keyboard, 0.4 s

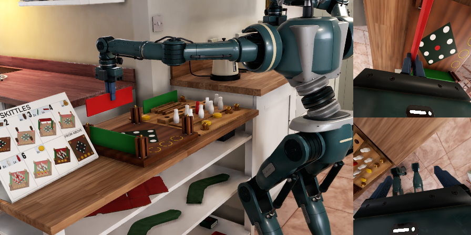R 462 246 1967, 0 100 0, 89 0 46, 110. L -278 392 1564, 0 100 0, 80 0 -60, 7. Base. Camera 1295, -1 30 95, 100 4 0

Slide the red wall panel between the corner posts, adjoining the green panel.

L> f28 x7
